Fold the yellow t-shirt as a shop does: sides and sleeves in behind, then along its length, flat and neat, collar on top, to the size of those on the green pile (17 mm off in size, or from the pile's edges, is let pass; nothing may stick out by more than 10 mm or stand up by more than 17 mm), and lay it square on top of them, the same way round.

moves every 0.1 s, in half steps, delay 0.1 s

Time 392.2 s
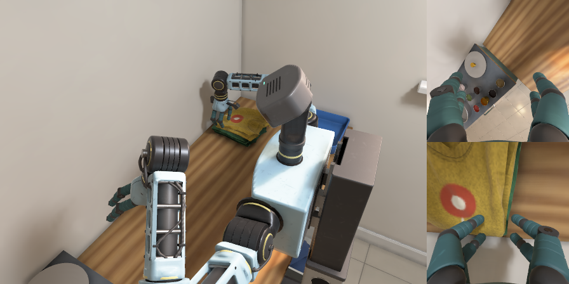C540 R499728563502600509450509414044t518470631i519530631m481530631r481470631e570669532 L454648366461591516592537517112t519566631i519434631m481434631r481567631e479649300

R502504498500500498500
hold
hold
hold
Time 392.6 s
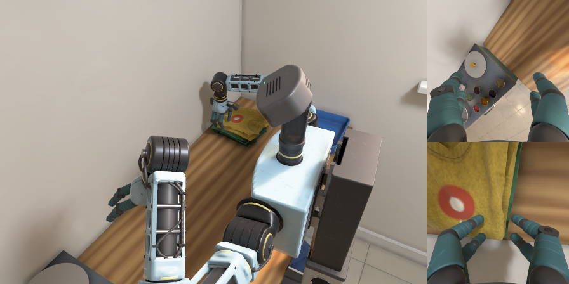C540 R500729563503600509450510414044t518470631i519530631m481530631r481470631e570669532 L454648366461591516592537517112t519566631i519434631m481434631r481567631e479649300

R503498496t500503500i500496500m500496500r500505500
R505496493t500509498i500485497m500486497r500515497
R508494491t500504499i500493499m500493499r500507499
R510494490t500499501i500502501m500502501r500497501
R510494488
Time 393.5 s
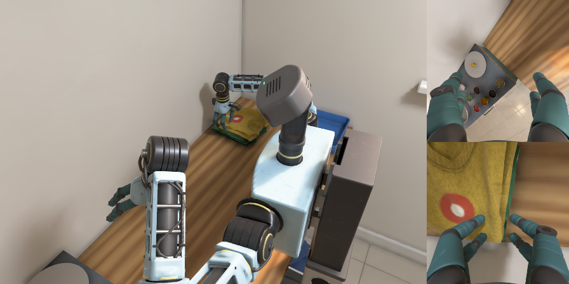C540 R502728560503600509450510414040t518472631i519528631m481528631r481472631e573669532 L454648366461591516592536517112t519566631i519434631m481434631r481567631e479649300

R512498490
R512502492
R512506492
R511508494500500502500
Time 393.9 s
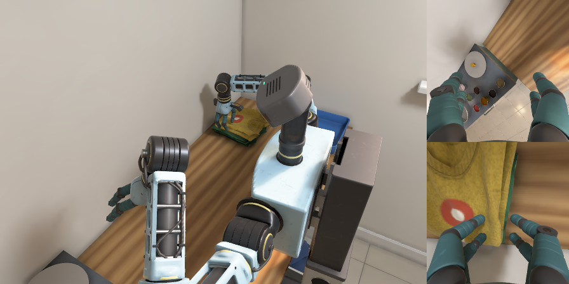C540 R504728559503600509450509414040t518472631i519528631m481528631r481472631e575668531 L454648366461591516592536517112t519566631i519434631m481434631r481567631e479649300

R509510494
R507510495
R505510497
R502510498
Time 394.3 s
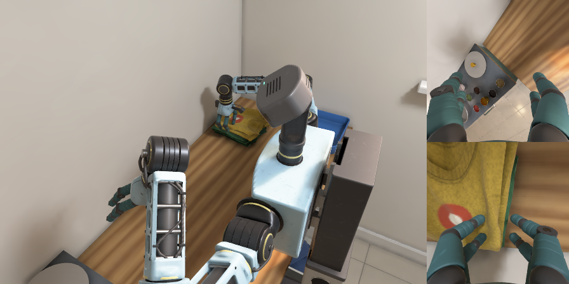C540 R505730558503600509450509414040t518472631i519528631m481528631r481472631e577669531 L454648366461591516592537517112t519566631i519434631m481434631r481567631e479649300

R502508498
R502508498
R502506498
R500506498
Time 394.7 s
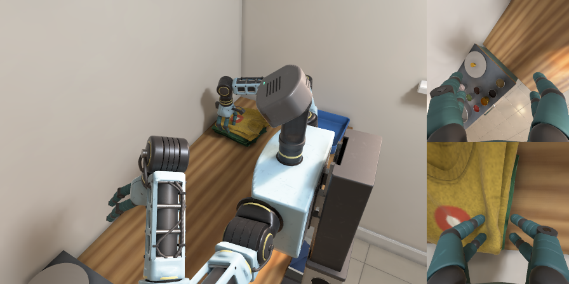C540 R505732558503600508450509414040t518472631i519528631m481528631r481472631e577669531 L454648366461591516592536517112t519566631i519434631m481434631r481567631e479649300

R500504498
R500504498
R502504498
R502506498
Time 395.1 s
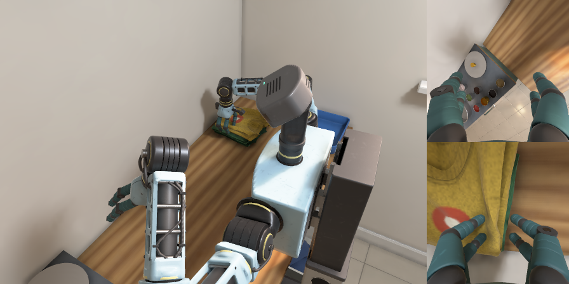C540 R505733558503600509450509414040t518472631i519528631m481528631r481472631e577669531 L454648366461591516592537517112t519566631i519434631m481434631r481567631e479649300

hold
R502506500t501500500
R502506500t501500499
R502506500
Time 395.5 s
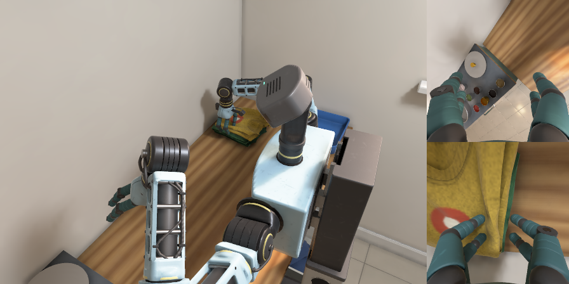C540 R505733558503600509450509414040t518472631i519528631m481528631r481472631e577669531 L454648366461591516592537517112t519566631i519434631m481434631r481567631e479649300

R502498498
hold
hold
Rt500500501
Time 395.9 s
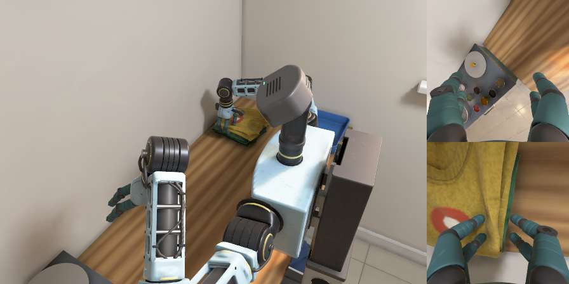C540 R505733558503600509450509414040t519472630i519528631m481528631r481472631e577669531 L454648366461591516592536517112t519566631i519434631m481434631r481567631e479649300

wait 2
R502502500505502497500t500504499i500494499m500493498r500506499
R502504502509502494500t500513497i500480495m500479494r500520495
R503504505512502492500t500524491i500464485m500464484r500536485
R503504505509500494500t500532485i500456473m500456473r500545473
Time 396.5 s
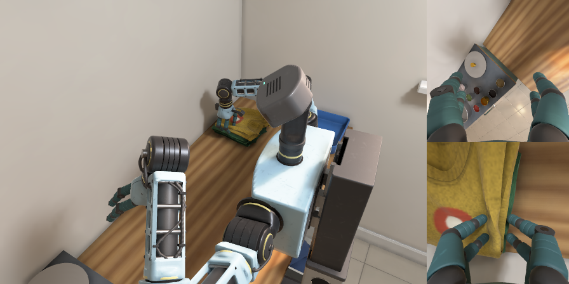C540 R505734558505599512450513414023t519479630i519518629m481517629r481481629e576669531 L454648366461591516592537517112t519566631i519434631m481434631r481567631e479649300

R505502505509500496500i500467478m500468479r500534478
R506502503507500495500t500517493i500479488m500476487r500525486
R506502503507500495500t500516494i500481490m500478488r500524487
R505502505507500495500t500519492i500477486m500474484r500528483
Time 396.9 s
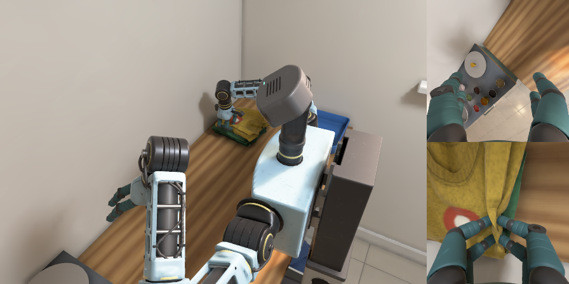C540 R506734559508598517450519415002t519487627i519506625m481507626r481490627e575670531 L454648366461591516592537517112t519566631i519434631m481434631r481567631e479649300

R505502507509500496500t500523488i500471480m500469478r500534477
R505504507511500496500t500524487i500470479m500468477r500534476
R505504505511500494500i500469477m500467475r500535474
R504504503514500492500t500525486
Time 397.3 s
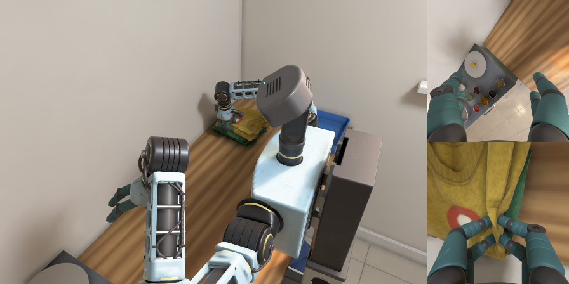C540 R507734560511597522451524416002t519488628i519506626m481507627r481491628e575670531 L454648366461591516592536517112t519566631i519434631m481434631r481567631e479649300

R504504503516502491500m500466475
R504504503520502489500
R502504500523500488500
R500502498523500488500i500469477r500536473
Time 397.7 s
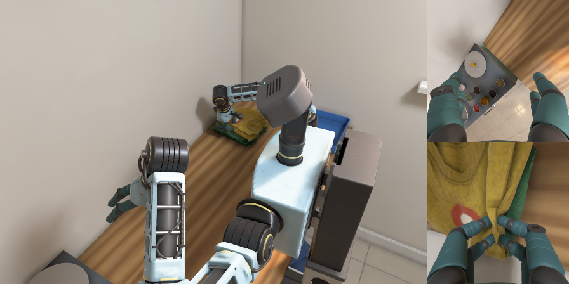C540 R507734561516594531452535419002t519488628i519506626m481507627r481490628e573670532 L454649366461591516592536517112t519566631i519434631m481434631r481567631e479649300

R500502498516500491500m500466474
hold
Rr500536472
hold
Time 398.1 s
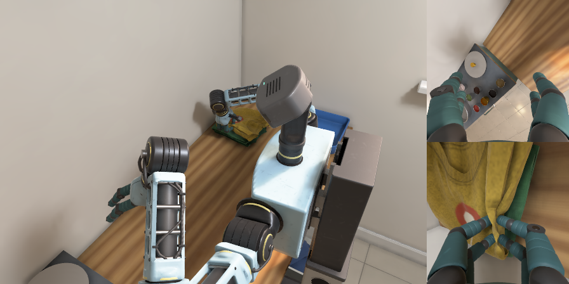C540 R507734560521590539454544423001t519488628i519506626m481507627r481490628e570671532 L454649366461591516592536517112t519566631i519434631m481434631r481567631e479649300

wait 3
R504500501
R502498500
R502496500
R500496498
R500494498
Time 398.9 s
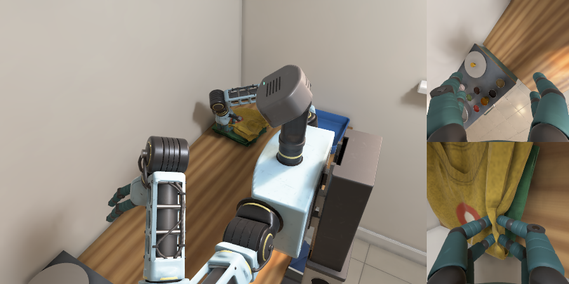C540 R507734560521590539454544423001t519488628i519506626m481507627r481490628e570671532 L454648366461591516592536517112t519566631i519434631m481434631r481567631e479649300

R499496496
R499496496
R499496494
R497496493
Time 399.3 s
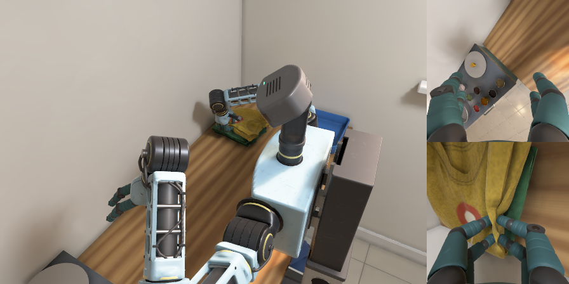C540 R506733560521590539454544423001t519488628i519506626m481507627r481490628e570671532 L454648366461591516592537517112t519566631i519434631m481434631r481567631e479649300

R497498491
R497498491
hold
R499498494i500469476
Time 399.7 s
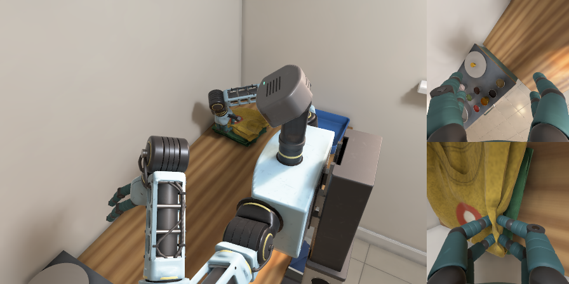C540 R506733559521590539454544423001t519488628i519506626m481507627r481490628e570671532 L454648366461591516592537517112t519566631i519434631m481434631r481567631e479649300

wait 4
R500500498
hold
R499500496
R499498494
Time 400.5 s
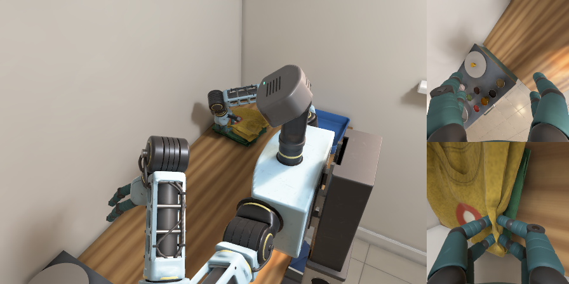C540 R505733558521590539454544423001t519488628i519505626m481507627r481490628e569671532 L454648366461591516592537517112t519566631i519434631m481434631r481567631e479649300

R499498494
R497498493
R497500493
R497500493
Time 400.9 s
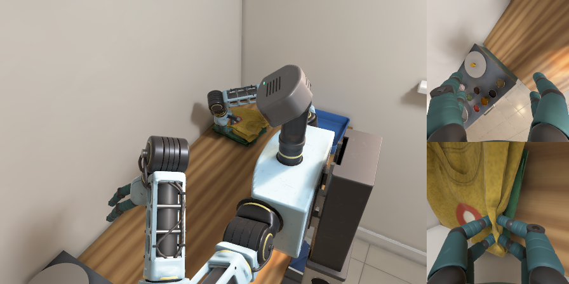C540 R505733557521590539454544423001t519488628i519505626m481507627r481490628e569671532 L454648366461591516592537517112t519566631i519434631m481434631r481567631e479649300

R499500494
hold
R501498496
hold
